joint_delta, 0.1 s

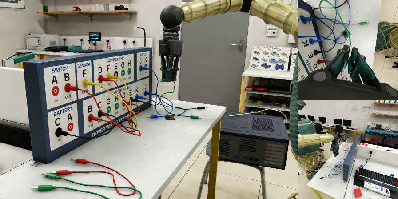R joints 119 44 65 118 -73 -76 -2, 636 -135 1040, 0 3 -100, -93 36 1, 11. Torso joints 635. Camera 224 888 1233, 42 -87 -25, -90 -44 1

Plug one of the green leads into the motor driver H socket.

R498459490481507532702489 T501
